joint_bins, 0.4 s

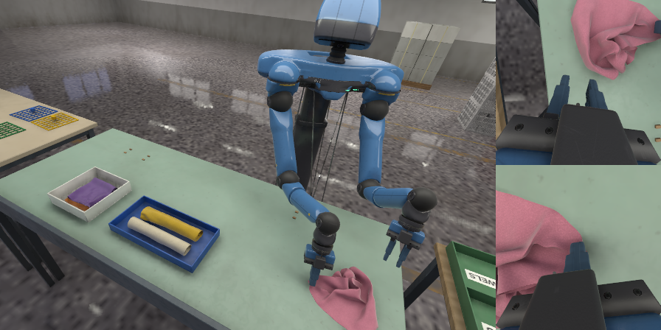R joints -17 32 77 -11 -88 29, 678 -73 18, 39 -8 -92, -22 -97 -1, 0. L joints 0 32 100 13 -109 -32, 651 172 139, 39 -21 -90, -60 -80 -8, 29. Torso joints 576. Base. Camera 1141 -347 824, -81 1 -58, -4 100 8

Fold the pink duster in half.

131 112 156 128 107 135 0 128 128 128 128 128 128 77 128 128 128 128
